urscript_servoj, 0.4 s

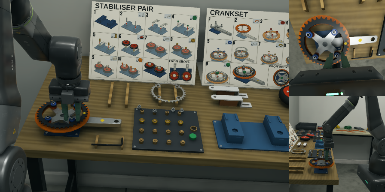R joints 11 29 110 0 40 -4, 404 -132 69, 0 0 -100, -12 -99 0, 25. Torso joints 478. Base. Camera -441 -231 737, 81 -11 -57, -10 -99 5
servoj([0.1893, 0.5108, 1.9257, 0.0024, 0.7068, -0.0743])
rq_move(198)
set_torso([0.478])
set_base([0.000, 0.000, 0.0000])

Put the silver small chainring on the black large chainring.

servoj([0.2551, 0.4877, 1.8373, 0.0020, 0.8181, 0.0005])
set_base([0.000, 0.000, 0.0001])
